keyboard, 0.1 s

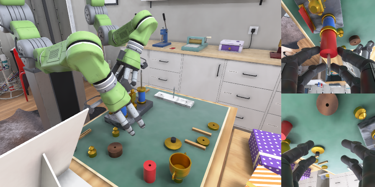R -30 311 426, 40 90 17, -39 1 92, 53, tips 18 -35 147, 18 34 147, -18 35 147, -18 -34 147. L -88 257 558, -40 85 -33, 62 -1 -79, 28, tips 18 22 146, 18 -22 146, -18 -11 143, -18 11 144. Base. Camera 424, 0 45 90, 100 1 0

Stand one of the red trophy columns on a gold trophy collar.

R> r4 s2 e1 x2 thumb 0 2 0 index 0 -2 0 middle 0 -2 0 ring 0 2 0 L> x15 thumb 0 4 2 index 0 -6 3
